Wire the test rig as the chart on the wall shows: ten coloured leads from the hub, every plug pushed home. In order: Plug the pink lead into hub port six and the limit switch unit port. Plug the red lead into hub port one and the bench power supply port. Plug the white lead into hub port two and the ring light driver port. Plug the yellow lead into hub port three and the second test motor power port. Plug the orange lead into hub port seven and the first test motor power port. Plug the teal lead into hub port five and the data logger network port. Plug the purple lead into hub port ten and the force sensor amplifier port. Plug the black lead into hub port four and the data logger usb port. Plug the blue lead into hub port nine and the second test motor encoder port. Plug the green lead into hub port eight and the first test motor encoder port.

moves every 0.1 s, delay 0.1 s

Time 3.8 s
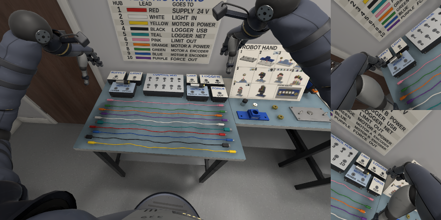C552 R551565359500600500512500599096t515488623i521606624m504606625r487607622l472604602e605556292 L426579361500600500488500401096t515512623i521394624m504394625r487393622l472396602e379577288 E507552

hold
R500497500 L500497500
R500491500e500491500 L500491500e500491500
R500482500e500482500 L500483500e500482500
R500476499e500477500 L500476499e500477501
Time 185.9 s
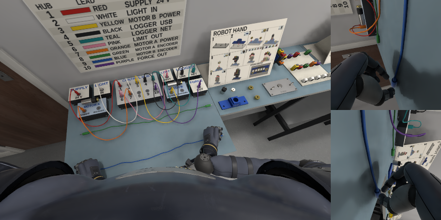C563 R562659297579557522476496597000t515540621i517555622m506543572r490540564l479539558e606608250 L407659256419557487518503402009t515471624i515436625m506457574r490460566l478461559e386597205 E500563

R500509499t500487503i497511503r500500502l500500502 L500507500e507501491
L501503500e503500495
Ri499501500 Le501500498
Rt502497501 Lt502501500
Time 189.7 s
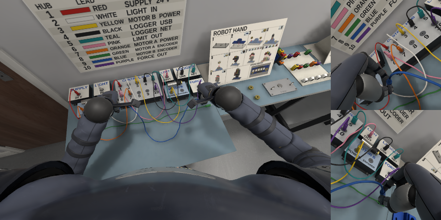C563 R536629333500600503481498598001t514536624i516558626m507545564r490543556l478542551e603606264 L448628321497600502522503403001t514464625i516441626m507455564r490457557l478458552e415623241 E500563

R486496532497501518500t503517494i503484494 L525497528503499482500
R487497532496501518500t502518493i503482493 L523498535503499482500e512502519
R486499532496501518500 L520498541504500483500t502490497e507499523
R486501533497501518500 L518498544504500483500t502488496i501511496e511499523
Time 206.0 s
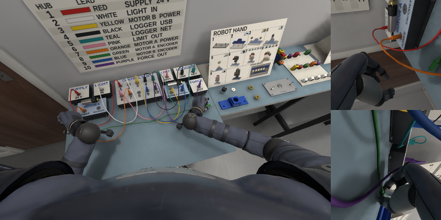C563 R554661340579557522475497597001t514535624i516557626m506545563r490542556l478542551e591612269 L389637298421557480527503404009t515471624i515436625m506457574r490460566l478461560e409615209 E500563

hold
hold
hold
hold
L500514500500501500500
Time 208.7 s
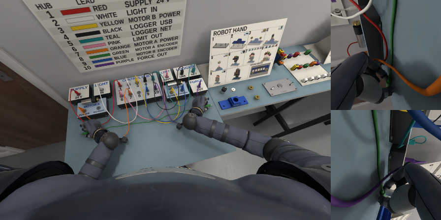C563 R554661340579557522475497597001t514535624i516557626m506545563r490542556l478542551e591612269 L398661301420557483523503403002t514466625i515441627m506457574r490460566l478461560e417619210 E500563

Lt502491497i502512496m500500498r500500498l500499498
R500501499t502514496i503484495r500501500 L500501499t502486495i503516494m500500497r500500497l501500497
R500496499t502518494i503481493 L501496499t503482494i504520493m500500497l501499497
R499490499i503480492 L501489499i504520492m500500497r500500497l501499497
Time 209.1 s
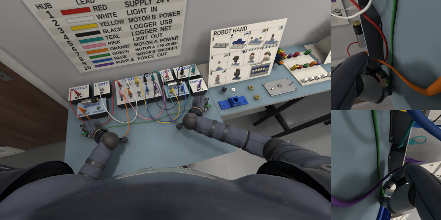C563 R554660339579558522475497597001t514535624i517557626m506545563r490543556l478542551e591612269 L399660300420557483523503403000t514465624i517443626m506457572r490460563l479461557e417618210 E500563

R499483499t502516495i502482493e504495504 L501482499t502487496i501515495m500500497r500500497
R500479496t502511497i502488496r500500499e506494504 L502479497t502491498i498509497m500500497l500500498
R502478488t502509498i502490497 L504479490m500500497r500500497l500500498
R504480480r499500500 L507480480m500500497l500500498
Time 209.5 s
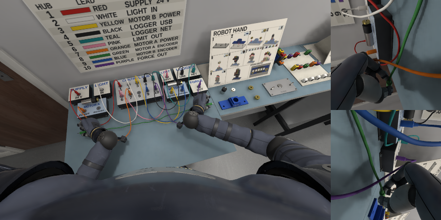C563 R554652337579558522475497597002t514534625i516557626m506545563r490543556l478542551e594610269 L400652298420557483522503403001t514465625i517443626m507457568r490460560l479460554e417617207 E500563

R507487468t502511497i502488496r500500501 L510486468i501511496m500500497r500499497l500499498
R510494459t502513496i502487495 L511493458t502489497i501512496m500500497l500499498e498480465
R512497453t501514495i502485494 L512498452t502490497i501511496m500499498e497475462
R512498451t502516495i503483494r500500499 L512499451t501489497i501511496r499499499l500499499e499472461
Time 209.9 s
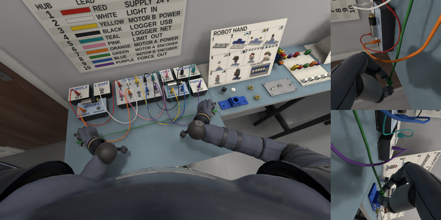C563 R557648321578558522475497597001t515534625i516557626m506545563r490543557l478542551e601609261 L404648282420557483522503403001t514466625i516443626m507456564r491459557l479459552e416609193 E500563

R512499450500501499500t502517494i503482493 L512499453t502487496i502513495m500499499e500471464
R512499450t502519493i503480492e513498459 L510498457t502489497i502511497m500499499r499499499
R511492454e510499449 L505492473t501487496i502513496r500499499
R509483460e507498450 L500483491t501489497i501511497m500500499
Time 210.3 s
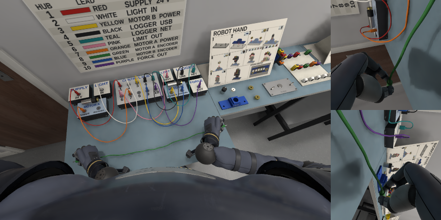C563 R562647300579558522475497597001t514535624i516556626m506545563r490543556l478542551e607607244 L408647265420557484522503403002t515466625i516443626m507455563r490458556l478458551e415598181 E500563

R503478477500500501500t502517494i503482493e501499465 L496478515500500499500t501490497r500499499
R495478494500500502500t503519494i504480492e494504480 L494477535500500497500r500499500
R488481506499501505500t502516495i503483494e487510489 L497480547500500494500
R483484511498502509500t502514495i501484494e481515492 L500484550500501490500m500500501
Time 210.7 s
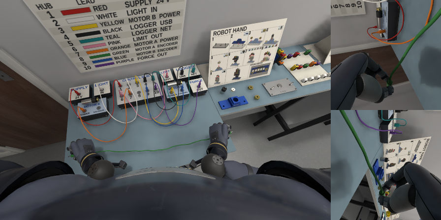C563 R561638295576561521476496597000t513535624i521556627m506545563r490543556l478542551e606608233 L407637277423561484522503403002t514466625i516443626m507455563r490457556l478458551e416605188 E500563

R479487516498502513500t503508498i497490496e476518496 L504486548501502486500
R476488521498502516500t505509498e475518506 L508488546502502484500t502489497i502511496
R474491525498501517500 L510491543502502483500t502487496i502513495
R474493527498501517500i501491497m500500501r500500501 L511494540502502482500t502489497i502511496m500500499
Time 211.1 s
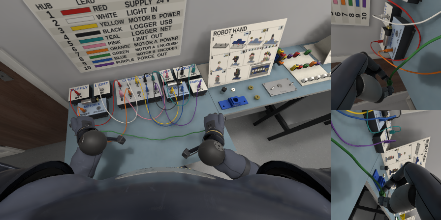C563 R551633303561577517479495598002t515533625i516556626m506545563r490543556l478542551e595616236 L410633297438577487520500402002t514466625i516443626m507455564r490457556l478458551e419618208 E500563

R474494528498502518500 L512495535502503482500t502487496i502513495
R474494527498502518500t501511497l500499501 L513494530502503483500t502489497i502510497
R474495526498502518500 L515495524502502482500t501488496i502512496
R475495527498502518500 L516495521503502482500t501489497i502510497e506507524
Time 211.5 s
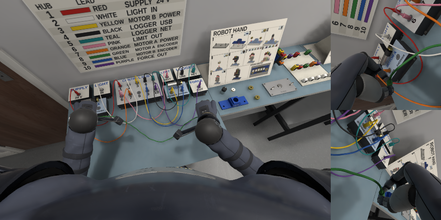C563 R538632314540591512484494599002t515534625i516557626m506545564r490543557l478541551e584621244 L417631310460591491516497401002t515466625i516443626m507455563r490457556l478458551e423624223 E500563

R475495527498502517500t501512496i502489496l501500500 L517496518503502482500t501490497m500500501e498503520
R475495527498501517500t501513496i502487496 L518496515502502482500e493501517
R475496527498501518500t501511497i502489497m500500499r500501499 L519496512502502482500e498501513
R475496527498502518500t501513496i502487495 L520495511502502483500t501489497i501512496e499501511
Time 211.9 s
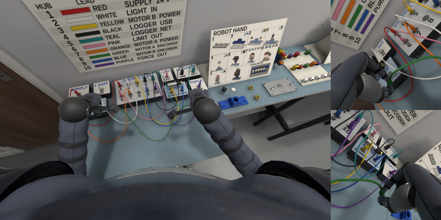C563 R527630326515599508488494599002t515534625i516557626m506545564r490543557l478541551e574624251 L426630317485599495512497401002t514466625i516443626m507455564r490457556l478458551e422625231 E500563

R476496526498502518500t502514495i503485494e483501517 L519496514502502483500t501490497i501511496e496500512
R476496526498502518500t502516495i503484494e489498519 L516497518502502482500t502490497e499500515
R475497527498502518500t502518494i503483493e496496522 L514497526502502482500
R475497527498502517500t503520493i503481492e496495522 L512497534502503482500e501500528
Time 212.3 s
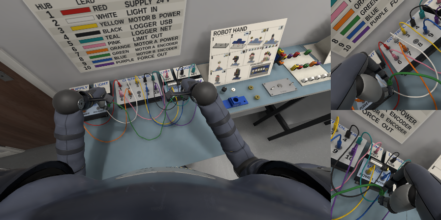C563 R515628337489599504493495600001t514534625i517556626m506545563r490543556l478541551e569623260 L434628326511599498508497400002t514466625i516444626m507455564r490457556l478458551e422625238 E500563

R476497527498502517500e499494521 L511497539502503482500e492497530
R475497527498502518500e503492522 L509497540502502483500t502488497e495496530
R476497526498502518500t505518494i497481492e504492520 L508497539502501483500t501486496i502512496
R477497525498502517500t508517494e501492518 L509497538502502483500t502485495i503514495m500500499
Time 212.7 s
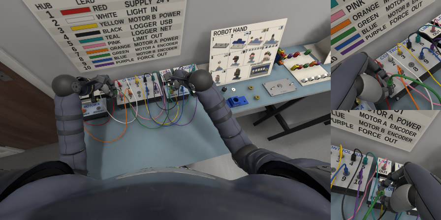C563 R503627349464593501497497600000t510538623i525554626m506545563r490543556l478541551e569620270 L440627342536593499504497400002t514466625i516443626m507455564r490457556l478458551e421624251 E500563

R480498522498501515500t510516495i495481491e500493515 L508498535502502485500t502483495i503516494e501495525
R482499519499501513500t512516495i495481491e497495511 L507498530502501488500t503482494i503518493e493494519
R485499515499501510500e499496509 L505499524502501490500t503481493i503520492r500500499e494495515
R487499512499501508500t513516495i502484494l500501499e503495510 L503499519501501492500
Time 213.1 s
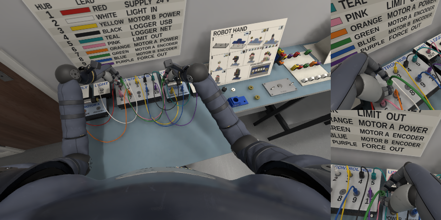C563 R494626357447585499498500600001t516534625i516555626m506545563r490543556l478541551e568618275 L443626356554584500501499400001t514465625i521444626m507455563r490457556l478458551e420622261 E500563

R493499507500501505500t506516495i502488496e504496507 L502499511501500495500t503484495i499517493
Rt499511496i501492497 L502500504t507488496
Rt495510497 Lt507496500i490505498
Rl500499501 Li495508497
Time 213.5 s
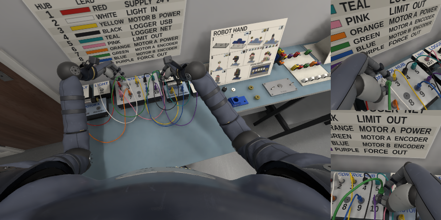C563 R492625359443582500499500600001t520534625i516557626m506545563r490543556l478542550e568616277 L444626359557582500501500400000t508463624i520444626m507455563r490457556l478458551e421621263 E500563

Rt496509497m500500501r499499500 Lt506493498i498509496
Lt503491497i501511496m500500501r500500501
Lt500490497
B496500508
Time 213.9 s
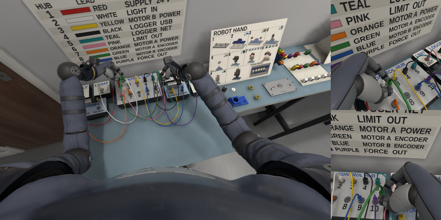C563 R492625359443582500499500600002t515534625i516557626m506545564r489543556l478541551e569617277 L444626359557582501501500400002t511466624i517444626m507455563r490457557l478458551e421621263 E500563

Rt502510497i502490497 B488500524
R499499498 L499499498 B479499544
R498498497 L497498496 B473498560
R497498497 B470498567
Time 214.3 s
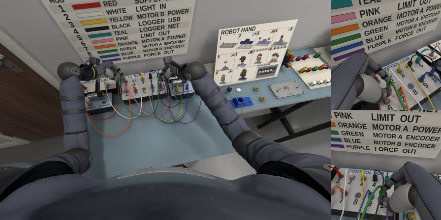C563 R492625359443582500499500600002t515534625i516557626m506545564r489542556l478541551e570617277 L443626359557582500501500400001t509466624i517445626m507455564r490457557l478458551e422621266 E500563

R498499499500500500500 L498499498 B472498563
B477498553
B486499535
R502501502 L503501502
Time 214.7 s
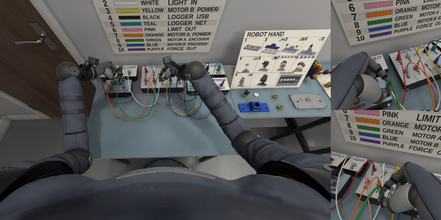C563 R492625360443582500499500600002t515534625i516557626m506545564r489542556l478541551e568617278 L443625359557582501501501400001t509466624i517445626m507455564r490457557l478458551e421621264 E500563

R503501502 L503501503
hold
hold
hold
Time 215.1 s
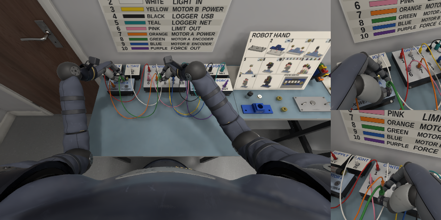C563 R492625359443582499499500600002t515534625i516557626m506545564r489542556l478541551e568616277 L444626359557582500501500400001t509466624i517445626m507455564r490457557l478458551e420621262 E500563

hold
hold
R500501501
hold
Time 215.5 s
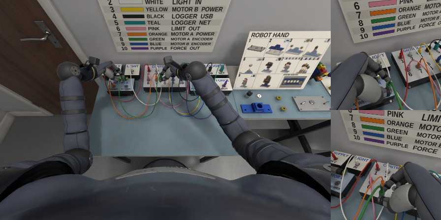C563 R492626359443582500499500600002t515534625i516557626m506545564r489542556l478541551e569616277 L444625359557582501501500400001t509466624i517445626m507455564r490457557l478458551e421621263 E500563

hold
hold
hold
hold
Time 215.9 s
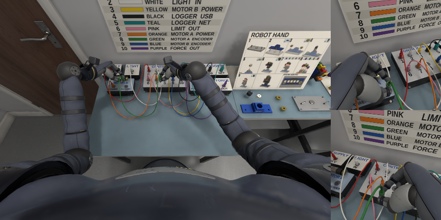C563 R492625359443582500499500600002t515534625i516557626m506545564r489542556l478541551e569617277 L444625359557582501501500400001t509466624i517445626m507455564r490457557l478458551e421621263 E500563

hold
hold
hold
hold
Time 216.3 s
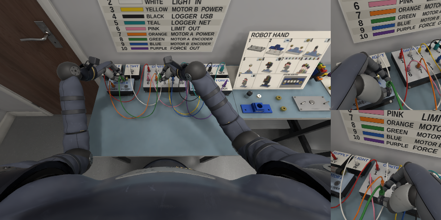C563 R492625359443582500499500600002t515534625i516557626m506545564r489542556l478541551e569617277 L444625359557582501501500400001t509466624i517445626m507455564r490457557l478458551e421621263 E500563

hold
hold
hold
hold
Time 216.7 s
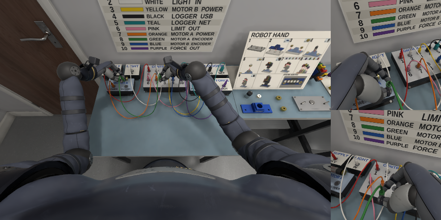C563 R492625359443582500499500600002t515534625i516557626m506545564r489542556l478541551e569617277 L444625359557582501501500400001t509466624i517445626m507455564r490457557l478458551e421621263 E500563

hold
R501500503500508500500e499500501 L499500502500496500500
R503500507500515500500e498500501 L497500505500492500500
R503499508500518500500e496499503 L497500506500490500500
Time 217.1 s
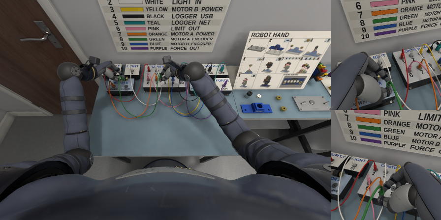C563 R493626361443582506510500599002t515534625i516557626m506545564r489542556l478541551e568616278 L443625360557582504506500400001t509466624i517445626m507455564r490457557l478458551e422622262 E500563

R502499508500518500500e495498505 L497499506500490500500e500501497
R502500509500519500500e494498506 L497500506500490500500e493500495
R501500509500519500500e493497507 L496502506500490500500e497500496
R501500508500518500500e492496509 L497503505500490500500e504502496
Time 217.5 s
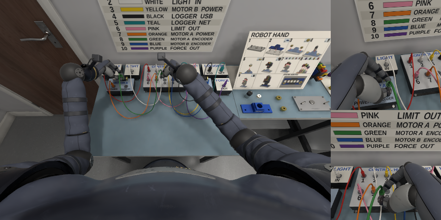C563 R494625365447582521537500593002t515534625i516557626m506545564r489542556l478541551e566616280 L442626363556582512521500402001t509466624i517445626m507455564r490457557l478458551e421622261 E500563

R502501508500518500500e490496509 L498503504500490500500e501502496
R502501509500518500500e484498507 L499504504500490500500e496501495
R501501509500518500500t500510497e479500504 L498505504500491500500
R500503508500518500500 L497506503500491500500
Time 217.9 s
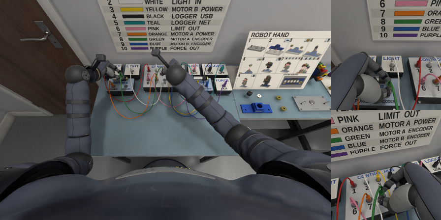C563 R495626369454582534560501580002t515534625i516557626m506545564r489542556l478541551e559615283 L441627365554582520535500406001t509466624i517445626m507455564r490457557l478458551e421622259 E500563

R501504508500518499500 L499507502500490500500e504502494
R501504508500518499500i501489496 L500507502500490500500e498501494
R501504508500518500500t502509498 L499507501500490501500e501502494
R500506507500519500500e480493508 L500507501500490500500e502502495
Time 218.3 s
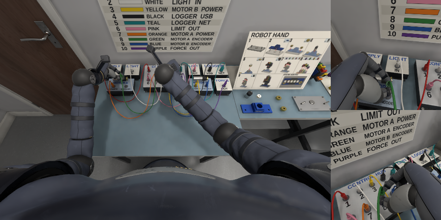C563 R496628373465582545580500561002t514534625i516557626m506545564r489542556l478541551e549614284 L440631366550582528549500413001t509466624i517445626m507455564r490457557l478458551e423623257 E500563

R500507506500519500500i502490497e484490513 L500507501500490500500e501501495
R500508505500518500500t503511497e486488514 L500508500500490500500e504502495
R500509504500518500500e485487514 L500508500500491500500e504502495
R500509504500518500500e483486514 L501507500500493500500e500501497
